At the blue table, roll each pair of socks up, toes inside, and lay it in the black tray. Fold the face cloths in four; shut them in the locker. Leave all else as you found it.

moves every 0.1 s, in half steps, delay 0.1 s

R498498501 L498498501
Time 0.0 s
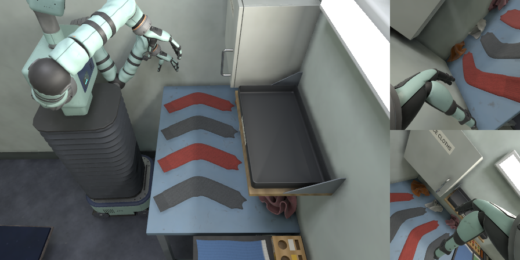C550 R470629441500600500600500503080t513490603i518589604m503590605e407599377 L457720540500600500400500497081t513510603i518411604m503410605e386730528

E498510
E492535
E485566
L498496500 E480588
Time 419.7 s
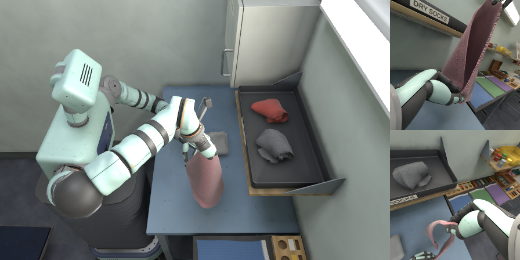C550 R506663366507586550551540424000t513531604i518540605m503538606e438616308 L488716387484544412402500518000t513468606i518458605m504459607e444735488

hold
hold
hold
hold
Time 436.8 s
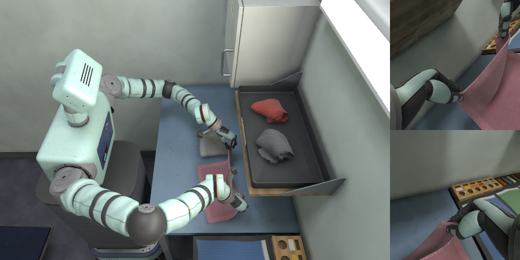C550 R537733357519583552563531429000t513531604i518541605m503538605e465653306 L531733415518595477407524526000t513465605i518458606m502461606e461712492

R490508497497498514500e507498515 L474510502501498490500
R490508497495498512500 L474510502501498492500
R484510496497498510500 L472510499501500490500
R478512496497500508500 L470514497501500490500
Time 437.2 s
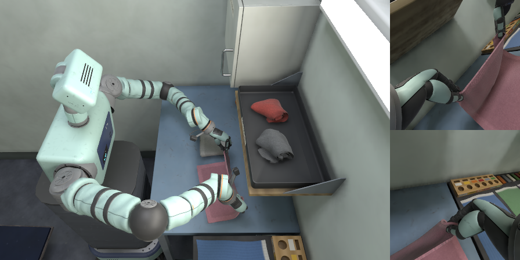C550 R535735356510586550561535429000t513531604i518541605m503538605e467652308 L526735416525594477408531526000t513465605i518458606m502461606e457717494

R474512496497500508500 L470514495503498490500
R474514496497498508500 L470514495503498490500
R476514494497498508500 L470514495501500490500
R476514496497500508500 L470514497501500490500
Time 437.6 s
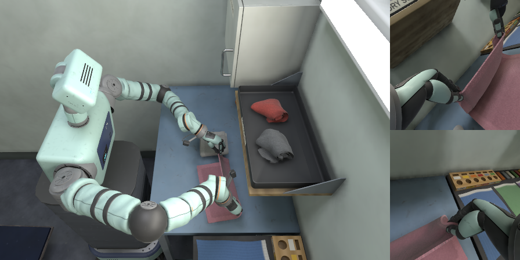C550 R530739355505587549559537429000t513531604i518541605m503538605e466653308 L520739415533592479411538526000t513465605i518458606m502461606e452723495

R474512496497500506500 L470514497501498490500
R474512496497500506500 L470516497501498490500
R476514496497500508500 L470516495503500490500
R476514496497498508500 L470514495503500490500
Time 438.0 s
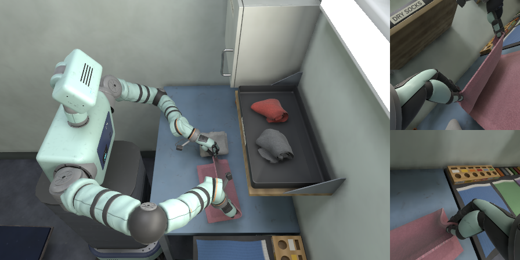C550 R525743354500588547557539428000t513531604i518541605m503538605e466653307 L514743414540589480414544525000t513465605i518458606m502461606e446729495

R478514496497498506500 L474514498501500492500
R480516496499500506500 L476516498501502494500
R480516498499500506500 L476516498501502494500
R480516498497500506500 L478516498501502494500
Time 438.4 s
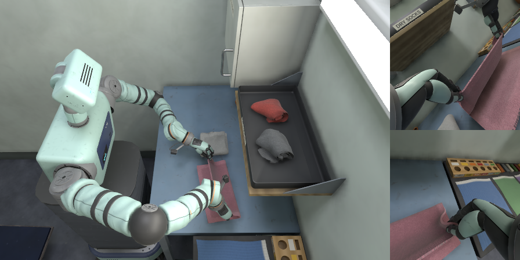C550 R520747353495589546556541428000t513531604i518541605m503538605e466655306 L509747413545587481417549526000t513465605i518458606m502461606e441733495

R480516496497500506500 L478516498501502494500
R482516496499500506500 L476516496501502494500e484510502
R482516498499498506500 L476516496501500494500e484510502
R480516498499498506500 L478514498501500492500
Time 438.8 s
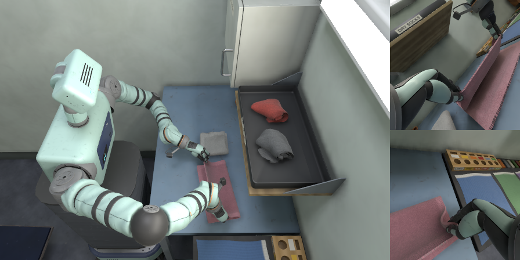C550 R516751352491589545554542427000t513531604i518541605m503538605e467656307 L504751413549585481419552527000t513465605i518458606m502461606e436736496

R480516498499500506500 L478514498501502492500
R482514498498500504500 L478514496501502494500
R488508499 L486508499
R494500499500500502500
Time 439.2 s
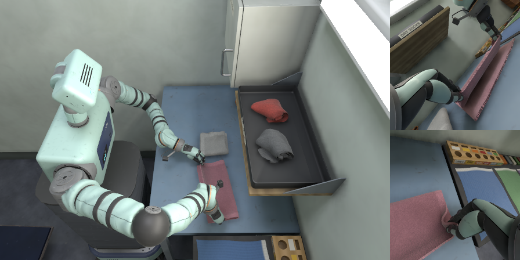C550 R513755352488589544553543427000t513531604i518541605m503538605e467658307 L500755412552583481422556528000t513465605i518458606m502461606e432739496

hold
hold
R494504497502500500500 L496502500502504504500
R492508497504500502500 L492508499503506508500
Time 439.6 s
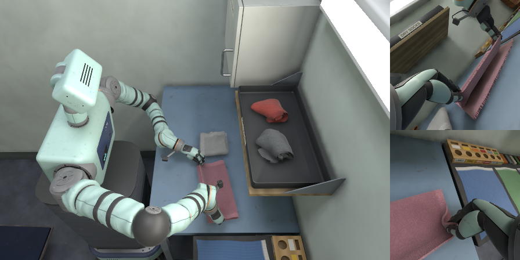C550 R512755352487589544553544427000t513531604i518541605m503538605e468658307 L500755412552583481422555529000t513465605i518458606m502461606e431739496

R490510499506498503500 L492510499503506508500
R490510499506498503500 L492508499505506509500
R490510497506500503500 L492508499505506511500
R492508497504500502500 L492508499503506510500
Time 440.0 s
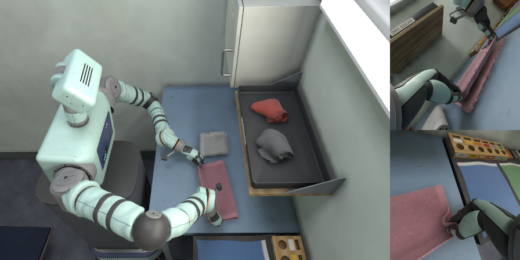C550 R511758352485587548552548429000t513531604i518541605m503538605e467660305 L499758412545587481420549534000t513465605i518458606m502461606e433737497

R494504499 L494504499501504506500
hold
hold
L498496502
Rt503526488
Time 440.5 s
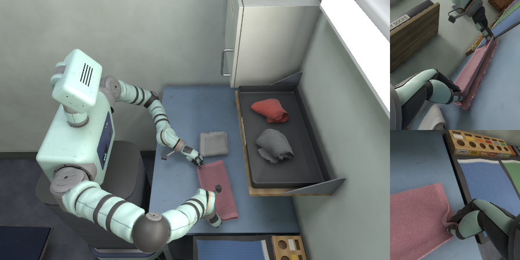C550 R510760352484586549552549430000t513531604i518541605m503538605e467662304 L498759412541589481419545536000t513465605i518458606m502461606e434736498

Rt502517493i499491495m501499497 Lt502482491i498511495m502503497
Rt501499499i500509501m500514500 Lt500502498i499494500m501489500
Rt500487501i501521501m500525502 Lt500516499i500483500m500482500
Rt499483500i498522500m500520500 Lt500519500i501481500m501479500
Ri498517499m501515499 Lt499520500i501483498m501480500
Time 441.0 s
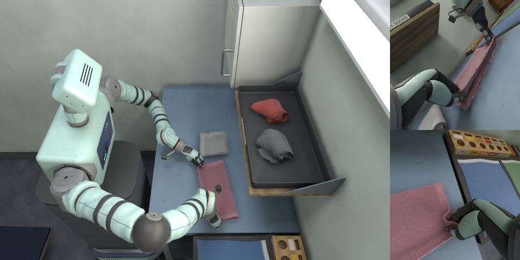C550 R510760352484586549552549430006t514529604i519548606m503549606e467662304 L498759412541589481419545536002t514467604i517451606m503454605e434736498

Rt499493500i499507499m500505499 Lt499509500i500489498m502485499
Rt500498500i499501500m500502500 Lt500502500i500493498m501490499
Ri500499500 Li500497499
Li500501500
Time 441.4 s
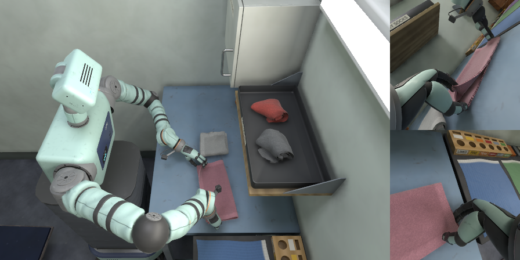C550 R510760352484586549552549430035t512515604i518564605m503563605e467662304 L498759412541589481419545536038t513484604i518433604m504434604e434736498

Li500503500m500500501
Li499504501m500502501
Li499504501m500503501
Li500504501m499505500
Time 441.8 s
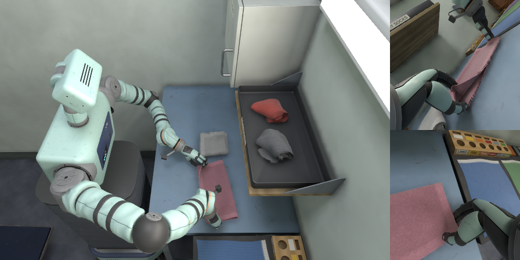C550 R510760352484586549552549430034t513516604i518563605m503563605e467662304 L498759412541589481419545537037t513483604i518434604m504433605e434736498

R498496500 Lm499505500
L498496500502500500500i500503500
R498494498498500498500 L498496500502500502500i500501500
R496492498496500498500 L496496500502502504500
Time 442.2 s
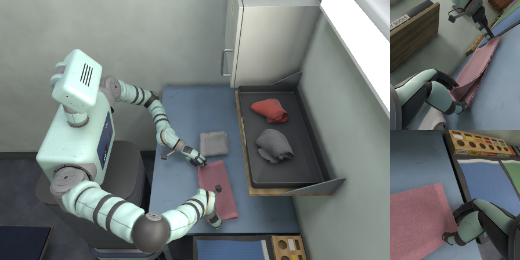C550 R510759351484586549552549430034t513516604i518563605m503563605e467662304 L498759412541589482419545537033t513483604i518438605m503438605e434736498

R496492498496500498500 L496496502
R498494498496500498500 L496496502502502502500
R498494498496502498500 L496496502502500504500
R498494498496502498500 L498494502502500504500
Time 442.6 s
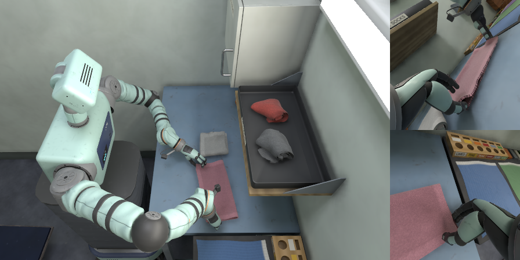C550 R510759351486587547553546429034t513516604i518563605m503563605e467660304 L497759412539590482418543538032t513483604i518439605m503439605e435735499

R496492498496500498500 L496494502
R495488491494496497500 L489494505502504504500
R493482485494494495500 L481494510502504504500
R492478483494494495500 L479494510504504504500
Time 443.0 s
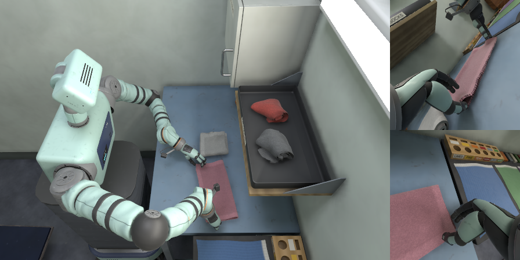C550 R510757349487589543554543427034t513516604i518563605m503563605e467659304 L496758412536592483417540540032t513483604i518439605m503439605e436734500

R492478481494494497500 L479496510503504506500e504484516
R492480481496494498500 L479496510503506506500
R494478483494492495500 L481492510503506506500
R495474489490486495500 L487480511503504506500
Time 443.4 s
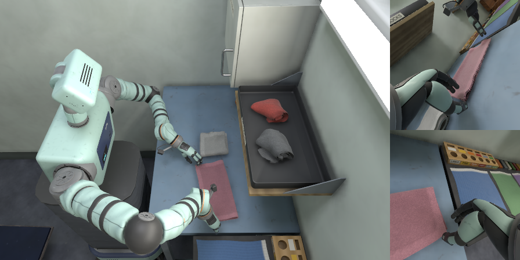C550 R508753345488591540558539429034t513516604i518563605m503563605e464656301 L492758415532593484417535544032t513483604i518439605m503439605e436731503

R496470496488482495500 L493466513505504509500
R496470500489480493500e493494493 L497462514505504511500
R496470500489480493500e491498489 L497462512505504511500
R494470499486480495500e492488495 L497460512505504511500
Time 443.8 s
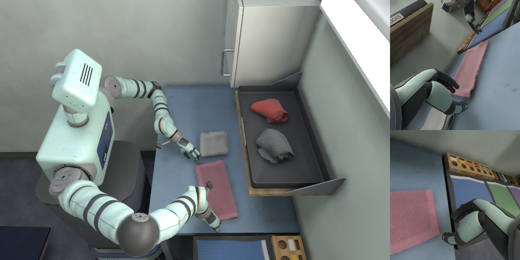C550 R508748344488594531569530434034t513516604i518563605m503563605e461652299 L490752418525596486417529547032t513483604i518439605m503439605e439725506

R496468500487478493500e494484501 L497460512507506511500
R496468500487478493500 L497460512507506509500
R494472499488480495500 L497464512505504509500
R496480500 L497476508
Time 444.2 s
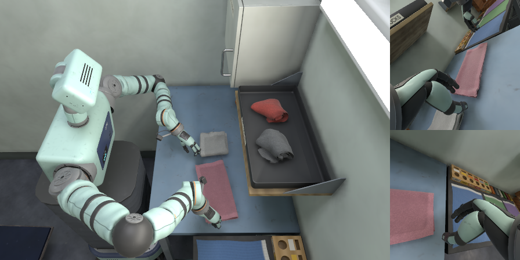C550 R507742343489598519580520444034t513516604i518563605m503563605e459649299 L489744420517598489417520552032t513483604i518439605m503439605e444716509

R498492500498496498500
hold
hold
R499498514500486498500i500501500m500501500 L511498515500492500500t500502500i500498500m500498500
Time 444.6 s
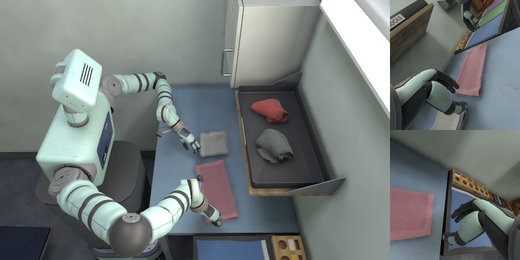C550 R507739343490598515583517448034t513516604i518563605m503563605e458648298 L489741421515598490417518553032t513483604i518439605m503439605e446714510

R499500528500472498500 L523498530500484500500
R501502532500468498500 L527500537500480498500
R501502532502468496500 L527500537500480498500
R501502532502468496500 L527498535500482498500
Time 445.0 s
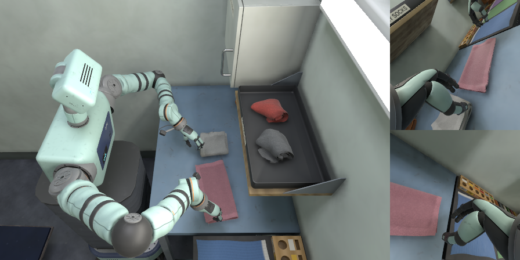C550 R507740348488598513591516462035t513516604i518563605m503563605e459649299 L493742427516598492412518544035t513485604i518437605m503437605e444713511

R501502530500468496500 L527498535500482498500
R501502530500466496500 L527498535502480498500
R501502532502466496500 L527498535502480498500
R501502532502468496500 L527498535500480498500
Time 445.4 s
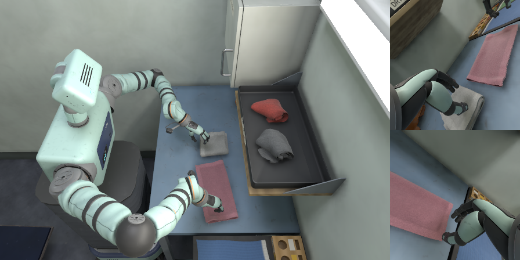C550 R508741355488599511598514487035t513516604i518563605m503564605e461652299 L500742435518598495407519531036t513485604i518437605m503437605e442712513

R501502532502468496500e511506513 L527498535500480498500
R501502532500468496500 L527498535500482498500
R501502532500468496500 L527498537500482498500
R499502530502468496500 L527498537500480498500
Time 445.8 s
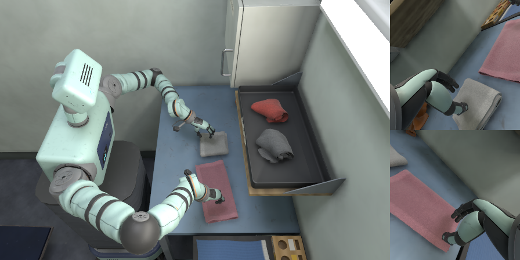C550 R509742362488599508599511512035t513516604i518563605m503564605e463653301 L506742443519598497403519517036t513485604i518437605m503437605e441711514

R499500530502468496500 L527498535502480498500
R501502530502466496500 L527498533500480498500
R501502530502466496500 L527498533500482496500
R501502532500468496500 L527498535502482496500e506496499
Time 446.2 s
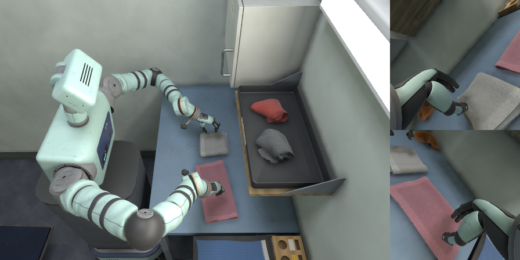C550 R509743369489599506593508536035t513516604i518563605m503564605e465655304 L513742451520598500402520502036t513485604i518437605m503437605e441711515

R501502532500468496500 L527496535500480498500
R501502532502468496500 L527496535500480498500
R499502530502468496500e515488538 L527498535502480498500
R497502530500468496500e512482545 L525498535500482498500
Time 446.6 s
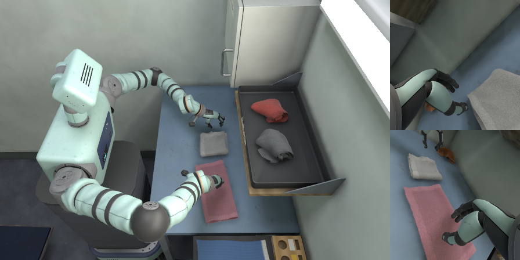C550 R510744376490599504581506559035t513516604i518563605m503564605e468655309 L520743459521598504403522488036t513485604i518437605m503437605e442711514

R499502530500468496500e516492540 L525498535500482498500
R501502532500468496500e514514523 L527498535500480498500
R501502532500466496500 L529496533500480498500
R499502530500466496500 L527496533502482498500
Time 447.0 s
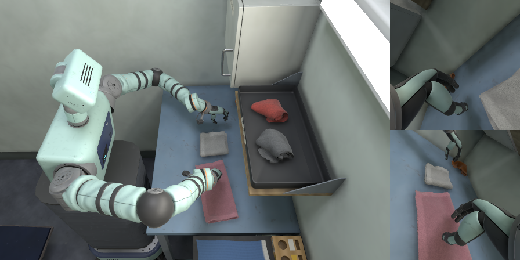C550 R511745383492600502564504577035t513516604i518563605m503564605e470653316 L526743467522597507406523474036t513485604i518437605m503437605e443711513

R499502530502466496500 L525498533502482498500
R497502530502466496500 L527498533500480498500
R497502530502468496500 L527496533500480496500
R499502530502468496500 L527496535500482496500
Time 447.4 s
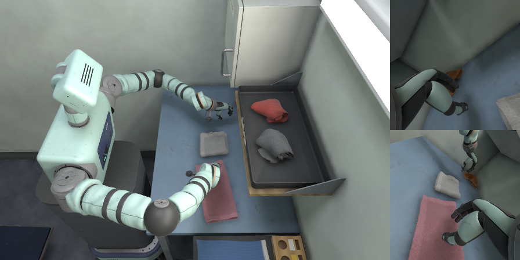C550 R511747390494600501542502591035t513516604i518563605m503564605e473666314 L533743475521597510411523460036t513485604i518437605m503437605e446711511

R501502530500466496500 L527498535500482498500
R499502530500466496500 L527498535502480498500
R499502530502468496500 L527496533502480498500
R501502530503468494500 L527496533500480498500e522492482
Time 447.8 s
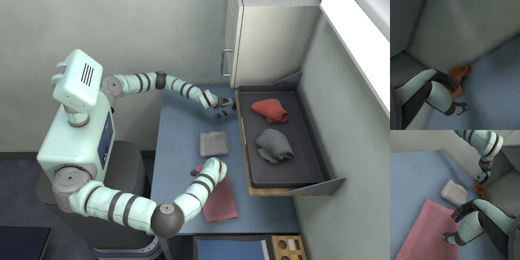C550 R512748397496600500518501598035t513516604i518563605m503564605e475676317 L539744483521597514418525448036t513485604i518437605m503437605e449712508

R501502530500468496500 L523496530500482498500
R499502530500468496500 L512496519502490498500
R499504530500470496500
R498514522500482496500
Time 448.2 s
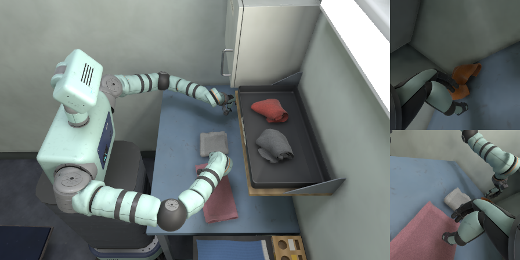C550 R513749404499600500493500600035t513516604i518563605m503564605e476684324 L544744489519597516425525438036t513485604i518437605m503437605e452710505

R497524514e502518524
R495530510
R495530510
R495530508500500500500
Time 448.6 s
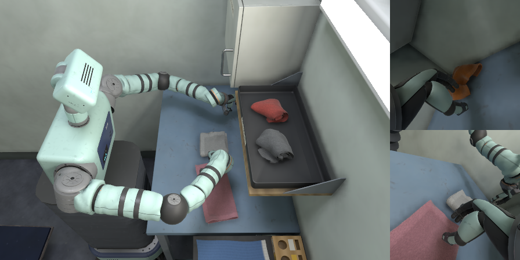C550 R513754409500600500485500599035t513516604i518563605m503564605e477688330 L544743490520597517426526438036t513485604i518437605m503437605e452710505

R497528508
R497516506
hold
R496496498
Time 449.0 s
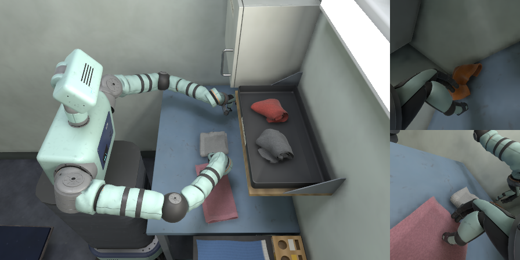C550 R512760411500600500484500599035t513516604i518564605m503564605e476693333 L544744490520597517426526438036t513485604i518437605m503437605e452711505

hold
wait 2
L498496498
R496496496
hold
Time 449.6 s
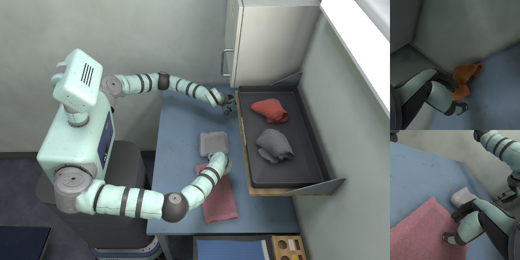C550 R512760410500600500484500599035t513516604i518563605m503564605e476693333 L544744490520597517426526438036t513485604i518437605m503437605e452711505

hold
hold
R498500500 L498494498
R498504500
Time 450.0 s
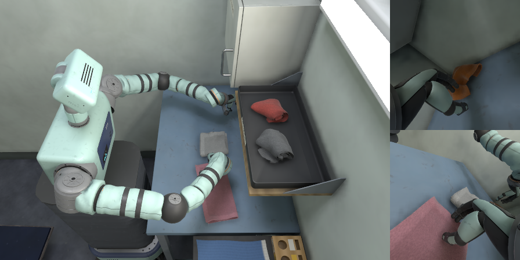C550 R512760410500600500484500599035t513516604i518563605m503564605e476693333 L544743489520597517426526438036t513485604i518437605m503437605e452711505

R498504498 L498496498
R498504498
R496504498
R496504498
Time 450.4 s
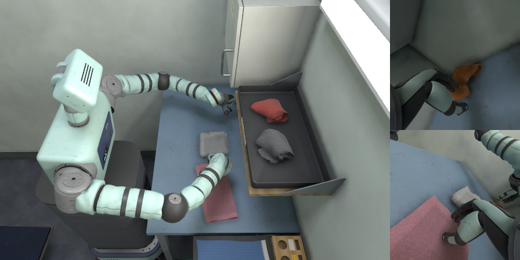C550 R512762410500600500484500599035t513516604i518563605m503563605e476694333 L544743489520597517426526438036t513485604i518437605m503437605e452710505

R498504498
hold
hold
Rt500504500i500496500m500495500
R498500496
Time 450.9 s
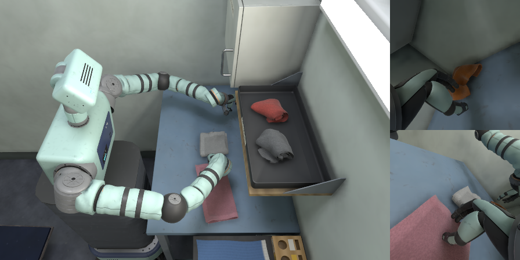C550 R512762410500600500484500599035t513516604i518563605m503563605e476694333 L544743489520597517426526438036t513485604i518437605m503437605e452710505

Rt500504500i500496500
Rt500504500i500496500m500495500
Rt500504500i500496500
Rt500504500m500496500
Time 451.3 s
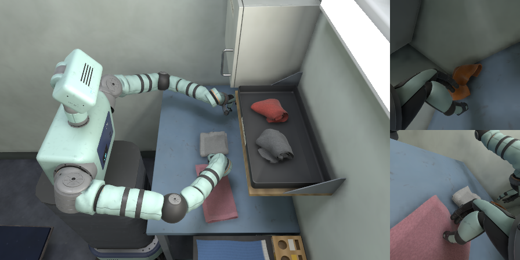C550 R512762410500600500484500599026t513519604i518558605m503558605e476694333 L544743489520597517426526438036t513485604i518437605m503437605e452710505

Rt500504500i500496500m500495500
Rt500505500i500496500
Rt500505500m500496500
Rt500505500i500496500m500495500
